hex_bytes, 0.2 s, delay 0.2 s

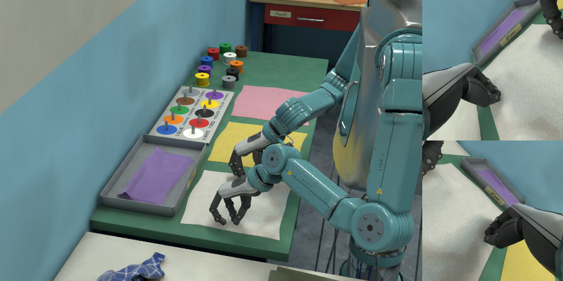R 115 901 1391, -1 100 0, -97 0 22, 6, tips 15 36 124, 21 50 125, 4 64 125. L 72 902 1203, -1 100 1, 97 1 -23, 3, tips 13 -38 124, 21 -45 124, 4 -68 124. Base. Camera 917, 1 49 87, 100 -2 0

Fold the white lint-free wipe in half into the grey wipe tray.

7FF7FF7D7800800800EAB8007B48008008688018007F28007FD7FB7D7800800800EE17EE91E85A812704847800863811800800800
